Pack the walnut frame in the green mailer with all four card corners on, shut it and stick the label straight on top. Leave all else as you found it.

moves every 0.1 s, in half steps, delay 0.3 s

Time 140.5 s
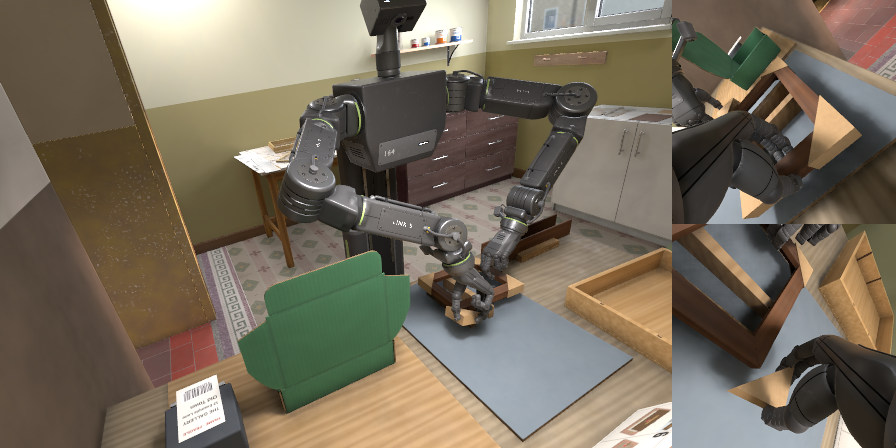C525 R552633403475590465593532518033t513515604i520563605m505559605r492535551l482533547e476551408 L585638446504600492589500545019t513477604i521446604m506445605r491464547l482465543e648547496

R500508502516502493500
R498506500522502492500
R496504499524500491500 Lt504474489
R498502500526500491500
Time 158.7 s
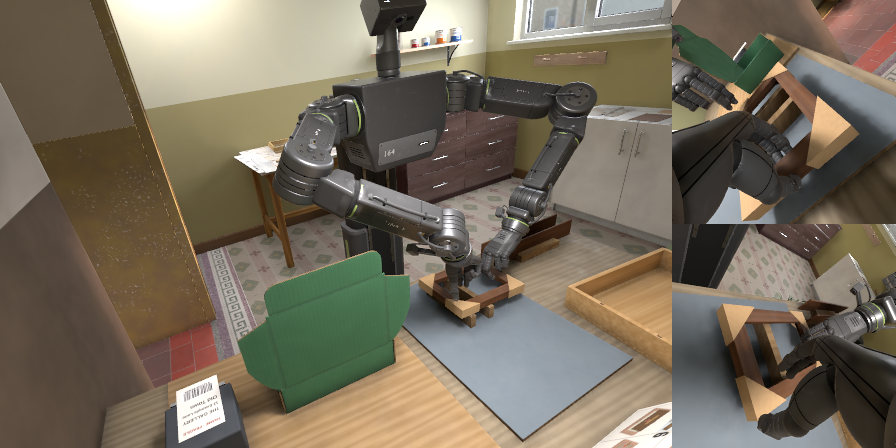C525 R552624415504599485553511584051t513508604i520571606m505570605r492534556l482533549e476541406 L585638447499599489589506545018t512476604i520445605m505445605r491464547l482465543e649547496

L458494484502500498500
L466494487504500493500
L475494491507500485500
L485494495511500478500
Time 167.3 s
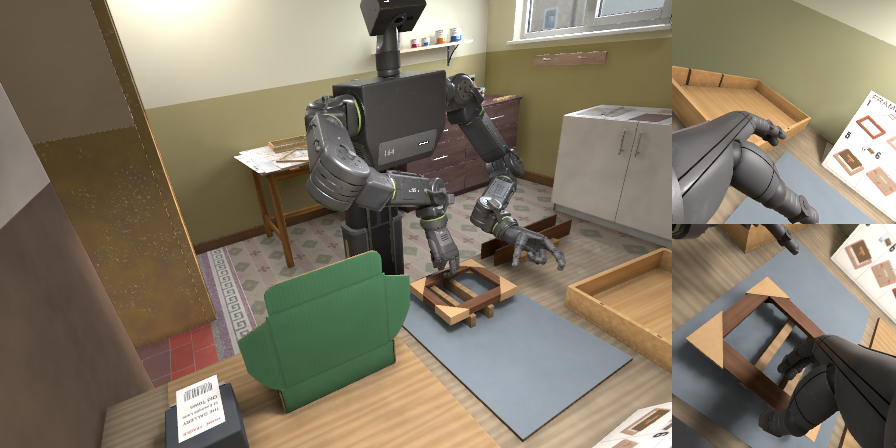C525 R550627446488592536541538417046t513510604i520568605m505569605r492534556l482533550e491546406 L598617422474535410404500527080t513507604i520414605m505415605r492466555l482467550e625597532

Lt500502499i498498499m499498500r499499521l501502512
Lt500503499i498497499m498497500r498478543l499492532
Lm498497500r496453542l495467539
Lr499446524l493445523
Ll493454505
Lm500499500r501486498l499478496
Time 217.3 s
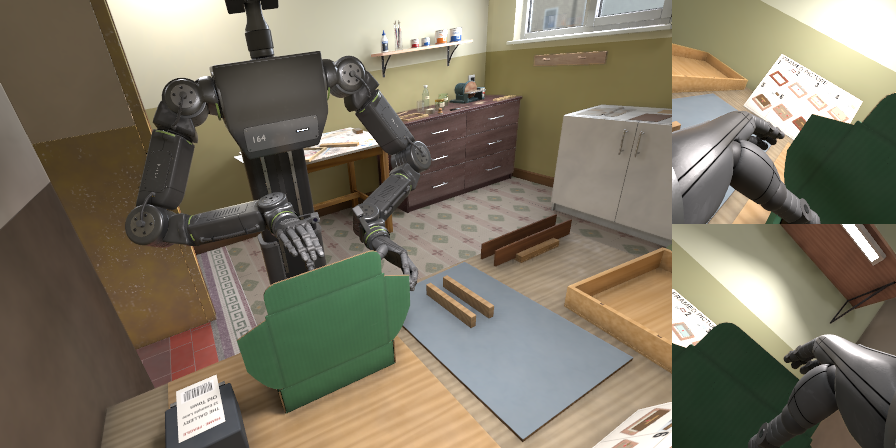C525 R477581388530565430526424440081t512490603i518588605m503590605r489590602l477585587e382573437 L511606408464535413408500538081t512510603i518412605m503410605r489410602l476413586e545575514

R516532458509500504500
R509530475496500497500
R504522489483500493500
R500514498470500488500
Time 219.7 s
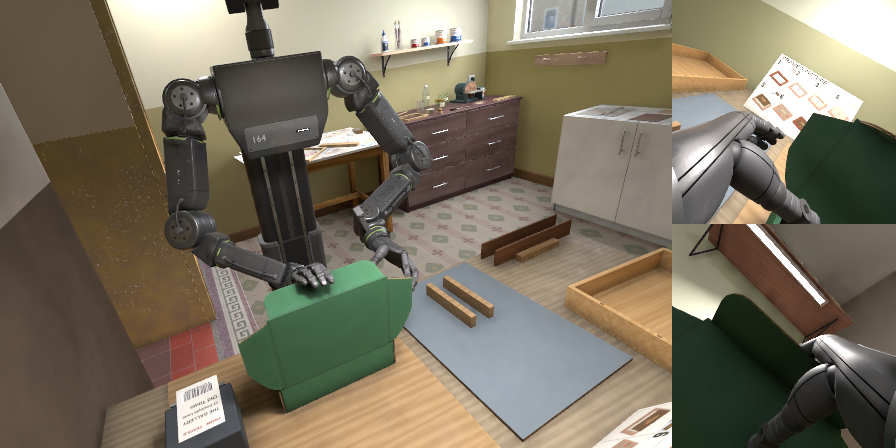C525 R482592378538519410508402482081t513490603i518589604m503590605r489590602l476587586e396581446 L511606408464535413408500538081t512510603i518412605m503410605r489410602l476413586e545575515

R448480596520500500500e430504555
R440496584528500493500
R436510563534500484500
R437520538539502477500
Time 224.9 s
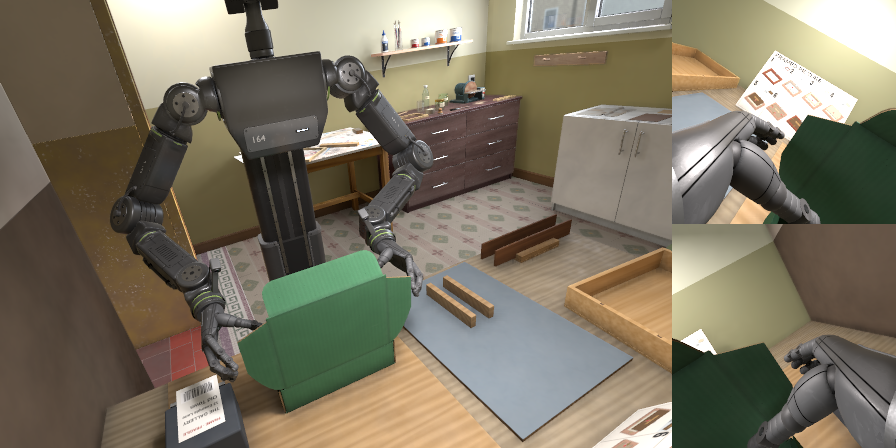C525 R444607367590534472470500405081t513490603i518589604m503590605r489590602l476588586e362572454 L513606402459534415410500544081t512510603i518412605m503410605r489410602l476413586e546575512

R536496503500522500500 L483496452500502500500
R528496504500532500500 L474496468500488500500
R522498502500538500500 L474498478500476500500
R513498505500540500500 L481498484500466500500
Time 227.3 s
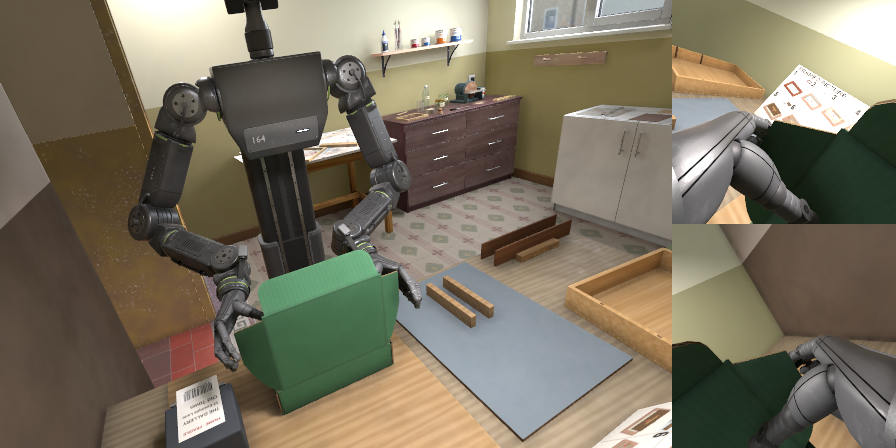C525 R447602369576534445441501419081t513489603i518585605m503590605r489590602l476588586e370577456 L511605391488534407401500513081t512510603i518411604m503410605r489410602l476413586e527583498

hold
hold
hold
hold
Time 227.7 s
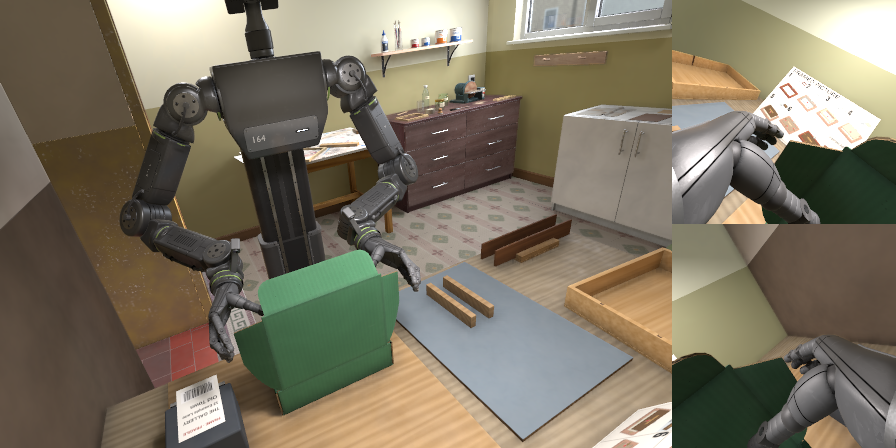C525 R446600372578534447444500417081t513489603i518589604m503590605r489590602l476588586e365575457 L511601398481535408402500520081t512510603i518411604m503410605r489410602l476413586e534581506

hold
L502498502
hold
L504498503
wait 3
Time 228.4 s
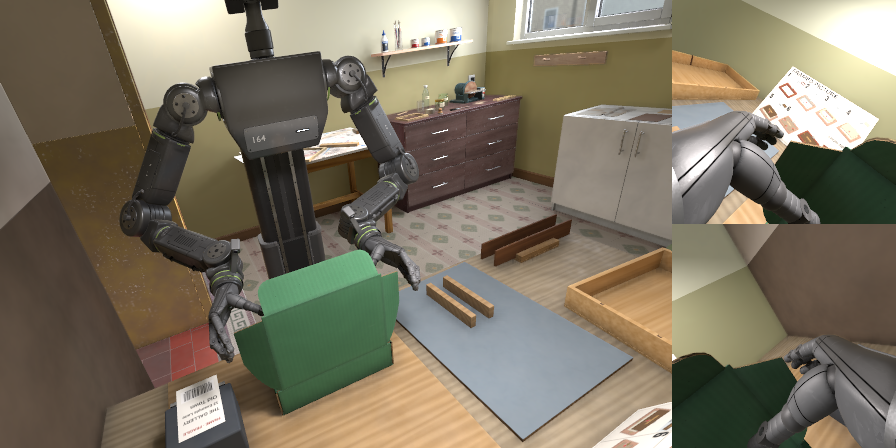C525 R446600372578534447444500417081t513489603i518589604m503590605r489590602l476588586e365575457 L511600398480534408402500521081t512510603i518411604m503410605r489410602l476413586e535581507

L500500502
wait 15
R494498499497496505500t500502501i500495501m500497500r500497500l500498501 L505498503501504494500t500493501i500507501m500503500r500503500l500503501
R487498493494492511500t500508501i500489501m500491500r500492500l500494503 L513498505503508486500t500487501i500513501m500508500r500508500l500507503
R476498485488486520500t500512501i500486501m500488500r500489500l500492504 L523498507505512476500t500485501i500516501m500512500r500512500l500510505
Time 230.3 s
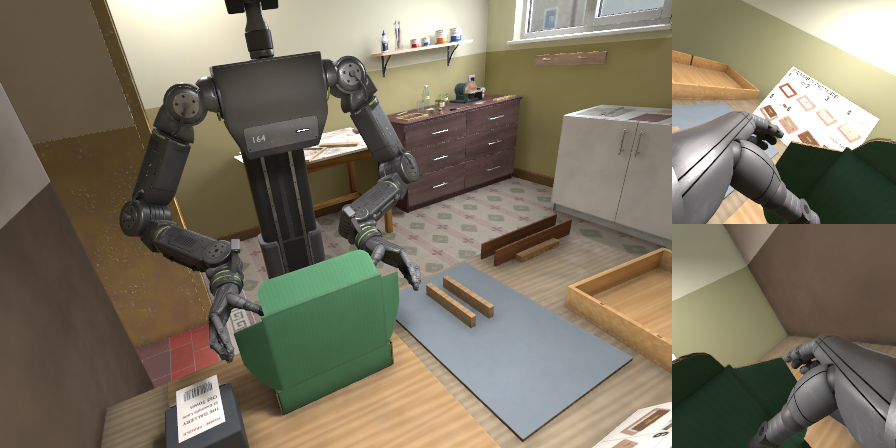C525 R446600372578534447444500417081t513489603i518589604m503590605r489590602l476588586e365575457 L511601398480534408402500521081t512510603i518411604m503410605r489410602l476413586e535581507

R469496480482482527500t500512501i500488500m500488500r500489500 L533496507504518468500t500487500i500514500m500512500r500512500l500512503
R462496474477478532500i500489500m500488500r500489500l501494503 L540496506505522462500t500488500i500513500m500512500r500512500l500512501
R461496472477476534500i500489500m500488500r500489500l501491502 L542496506508524459500t500487500i500513500m500512500r500512500l500512500
R461496470476474536500t500503498i500489500m500488500r500489500l500487502 L540496506509524457500t500493500i500505500m500512500r500512500l500504500
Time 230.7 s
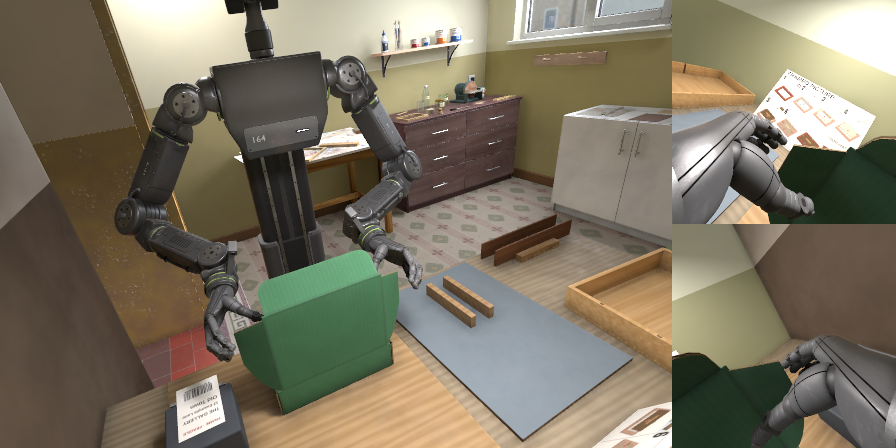C525 R443601370578537450448493415068t513497604i518576606m503580605r489580602l476581589e363573456 L513601399479538410404507525062t513497605i518426605m503420605r489420602l477423591e537580508

R463496472476474536500t500507499i500495500m500489500r500488500l500486501 L538496504509526457500t500496500i500505500m500511500r500511500l500505500
R471496474475474536500t500510500i500495500m500495500r500495500 L533496500509526457500t500497500m500505500r500505500l500503500
R478496475475474536500t500511500m500496500r500495500l500496500 L527496495509526457500t500497500m500504500r500503500
R490496478474474538500t500502500i500497500m500499500l500498500 L522496492509524457500t500498500m500501500
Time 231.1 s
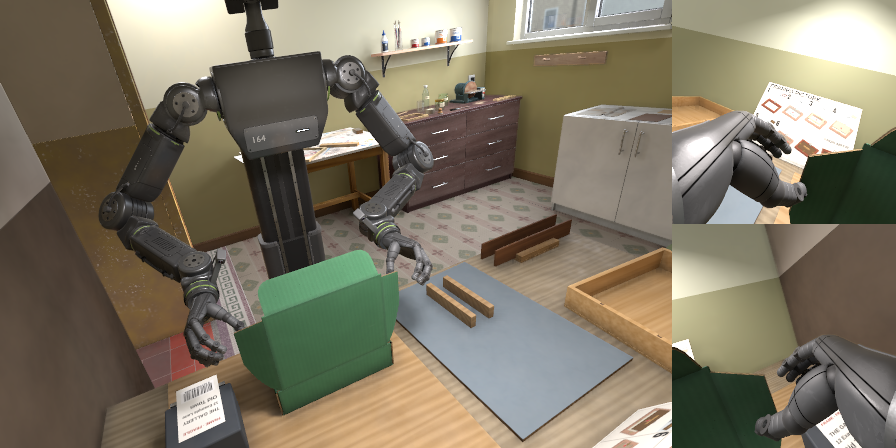C525 R437600365576546455463473411046t513505605i517563606m503565605r489567603l477569592e358568453 L520600399477546414412527538036t512485605i518438605m503435605r489435602l477435592e546575509

R498496479476474538500t500505499i500496499m500496499 L517496487507524456500t501494499i500503500m500503500
R506496481476474538500t500503500i500500499m500499500 L509496484509526457500t500499500i500501500m500501500
R512496482476474536500t500504500i500499500 L504496478509526457500i500499500
R516494483475474536500t500507499i500498500m500499500 L500496478508526459500
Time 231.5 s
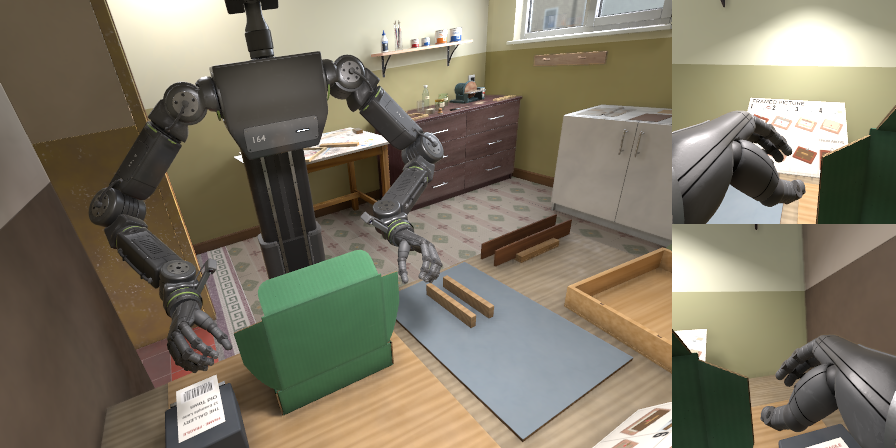C525 R434600361572555459484455412033t513514605i517559606m503560605r489560603l477562592e355564450 L524600398478556420427545552029t513482605i518441605m503440605r489439602l477438592e553569509

R520496484476476536500t500501500i500501500m500501500e516504481 L501496476508526459500
R521496488477478532500i500502500e516502481 L496496479507522463500
R522496492482482527500m500501500e514498480 L492496480506518469500
R526496503488486518500e509490477 L481496484504512478500
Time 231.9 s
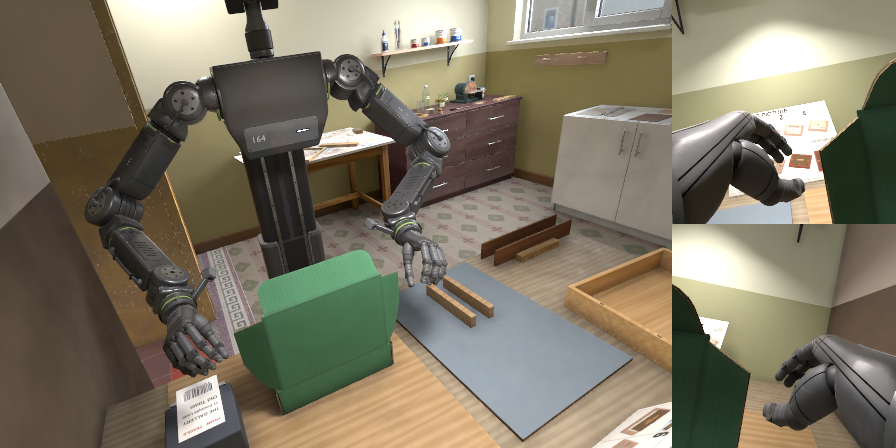C525 R435600358566564461507443418025t513520604i517557605m503559605r489560603l477562592e356563446 L525600395481564426448558563028t513481604i518440605m503441605r489440602l477438592e557565505

R530496512 L470498488
R528496522497498504500 L464498497501502496500
R523496529498504502500 L464498505500498500500
R518498532 L467498512500494500500
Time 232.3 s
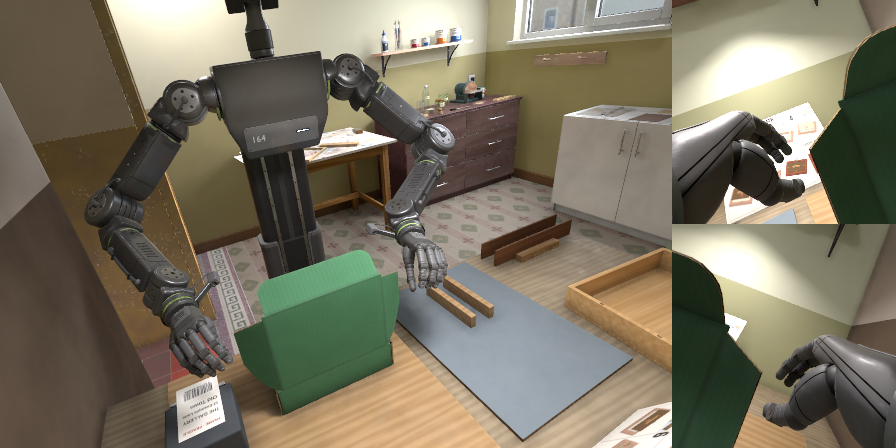C525 R439600357560570461524438426028t513519604i517559605m503560605r489560603l477562592e358562443 L524600392486570430465563570028t513481605i518440605m503441605r489440602l477438592e558563501

R513500535500506500500 L468498516500494500500
R516500534500510500500 L467498514500490500500
R518500534500514500500 L467500512500488500500
R522500531500516500500t502500500 L466500507500484500500t502500500
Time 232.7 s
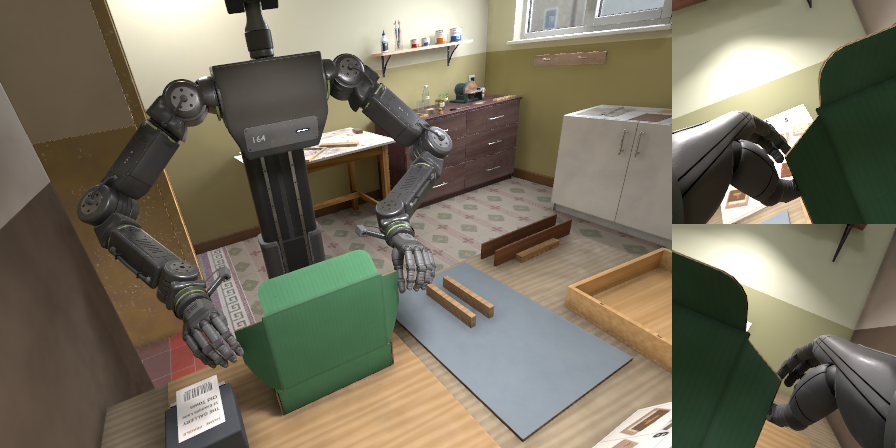C525 R443600360559570459524437426028t512519604i517559605m503560605r489560603l477562592e357559440 L518600392487570430464563569028t512481604i518440605m503441605r489440602l477438592e556564499

R525500529500516500500t503500500 L464500505500482500500t503500500
R527500526500516498500 L465500501500482502500
R530500524500516498500t504499501 L466502497500484502500t504501500
R526504522500516498500t505498501 L470504498498486502500e465520479
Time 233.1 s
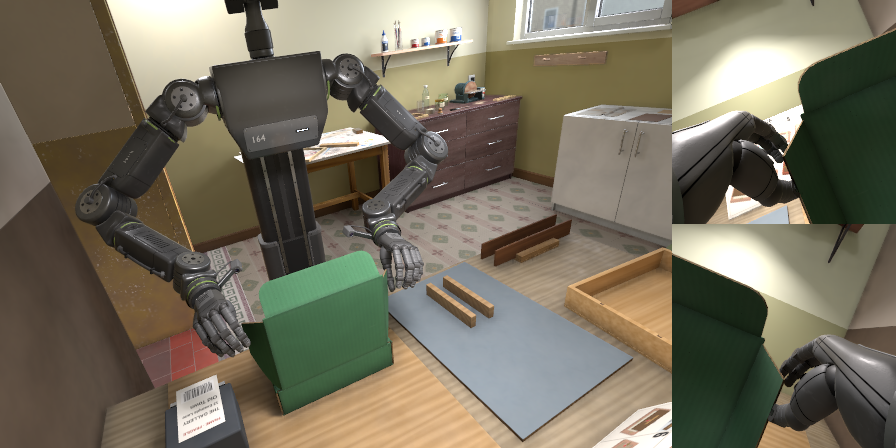C525 R445600365555570455518437425027t510520604i517559605m503560605r489560603l477562592e357559440 L513600394492570429460563567028t510481604i518440605m503441605r489440602l477438592e553567499

R522508521500512498500 L473508501498488502500t504501501
R511516527499506494500 L477514512493494503500
R500522531496498489500t504498500 L481522525491502504500t504503501
R491522535495494487500 L484524531487506505500
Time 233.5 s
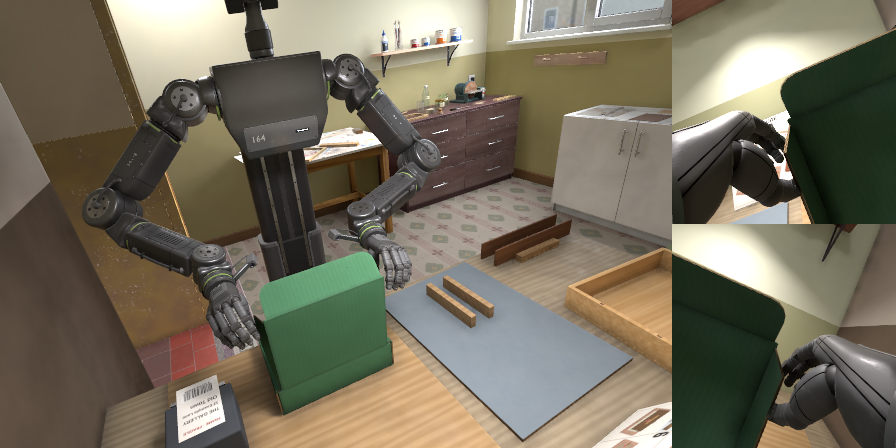C525 R449600369552570450511437423027t512520604i517559605m503560605r489560603l477562592e359561440 L508600393498570429454563563027t512480604i518440605m503441605r489440602l477438592e548571496

R489520533495492487500t504497501 L487522534487508505500
R491514525t504496501 L491516525t503504501
R497510516497496493500 Lt503505500
Rt503495501
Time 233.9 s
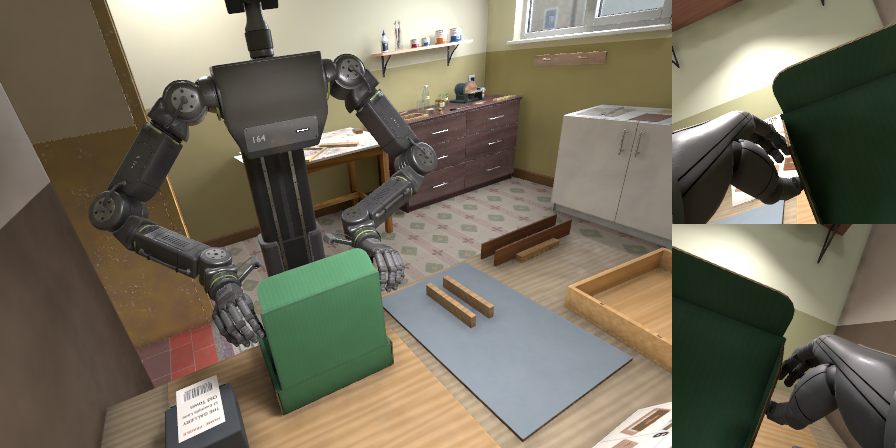C525 R449603373555566449508435424026t513521604i517559605m503560605r489560603l477562592e360564444 L505603396496566425453565560026t512479604i518440605m503441605r489440602l477438592e545573498

hold
Lt503504501
R502498502t503495500 Lt503504501
hold
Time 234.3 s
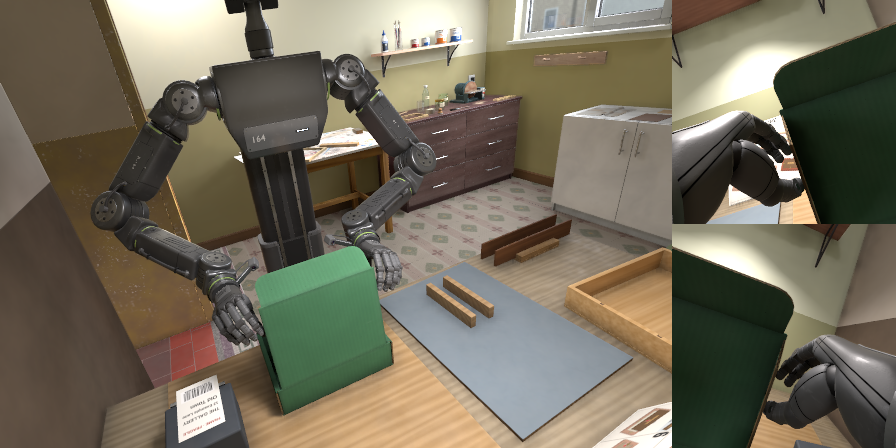C525 R448604375558564450508434426027t513520605i517559605m503560605r489560603l477562592e359565447 L504604399494564423454566559028t513480604i518440605m503441605r489440602l477438592e545574500

R502498500500502500500t503490500i500505500m500505500r500505500l500505500 L500498502498498502500t504511500i500494500m500493500r500494500l500494500
R500498498502504498500t503484499i500511500m500511500r500510500l500511500 L502498502498494502500t504518500i500488500m500488500r500489500l500488500
R501496496502506498500t503482499i500511500m500511500r500511500l500511500 L502496500497492504500t504519499r500489500
R501494494t503484499 L502496498499492504500t504515499
R501492494 L503494496t503510499
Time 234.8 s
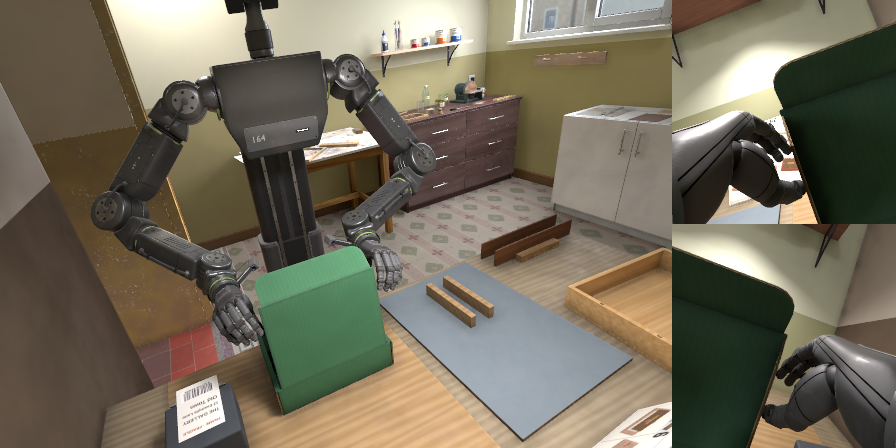C525 R448604375558564449508434426034t513515604i517562605m503562605r489562603l477565592e359565447 L504604399494564423453566558035t513485604i518437605m503437605r489437602l477435592e545574500

R503492495l500501499 L505494497500498500500t503505499
R503492495498498500500t502498500l500502499 L505494497500502500500t503502500
R503494495498496500500t502500500 L505492495500504498500t502499500
R505494495500492502500t502502500l500502499 L503492495502508498500t502498500
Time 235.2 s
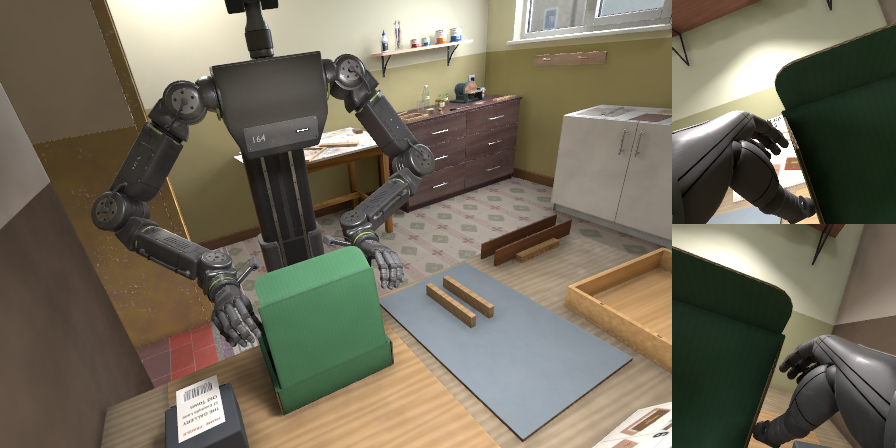C525 R448604374557564449506434425059t513500604i518571605m503571605r489572603l477574592e359565446 L505604398496563423450566556059t513501604i518428605m503429605r489428602l477426592e544574500

R505496497501486506500t502503500l500501499 L501494494505514497500t502497500
R506496499504478511500t502503500 L497496495509520496500t502496501
R508496502503472515500t502503501 L495496497514528493500t502496501
R510496502504466519500 L493496496516534491500t502496501
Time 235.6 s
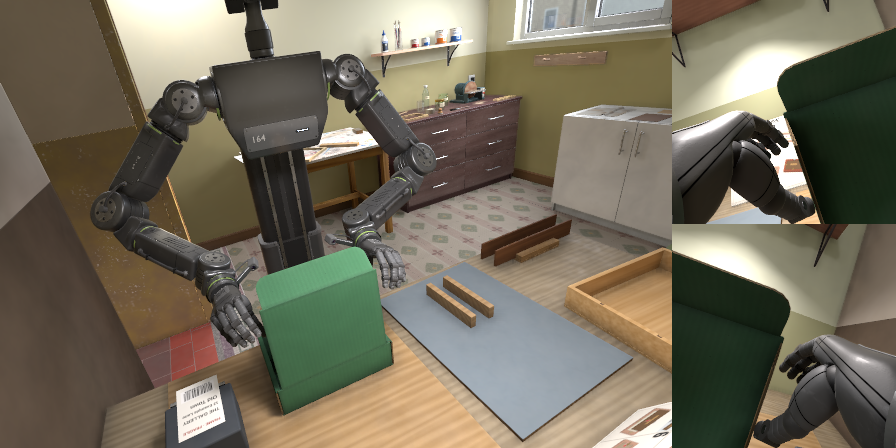C525 R448603373558564450508434425057t513502604i518571605m503571605r489572603l477572592e359565446 L506603397495564423453566558058t513499604i518428605m503429605r489428602l477426592e545574499

R511496504506462522500t502502501l499503499 L493496496518538489500t502497500
R511496504506460522500t502502500 L491496496520540490500t501499500i500501500r500502500l500502500
R511496504508460522500i501499500r500499500 L491496494520540490500t500494500i501505500m500502500r500507500l500506500
R513496507506462520500t501506500i501496500m500499500r500501500 L489496496520540490500t500489500i501507501m500503500r500500499l500499500
